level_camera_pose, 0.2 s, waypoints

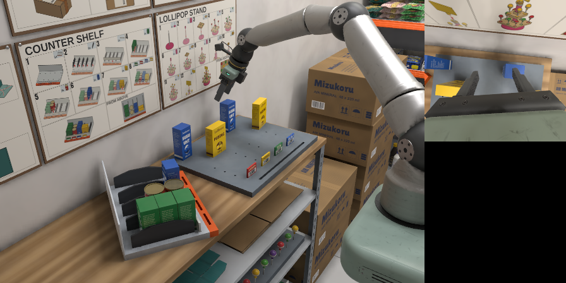R 22 506 1370, -39 90 20, 45 0 89, 70. Base. Camera 688, -1 45 89, 100 3 0
R506626592461590520545500589070 B500500500

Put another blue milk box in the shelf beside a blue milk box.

R509629601467591523556499583070
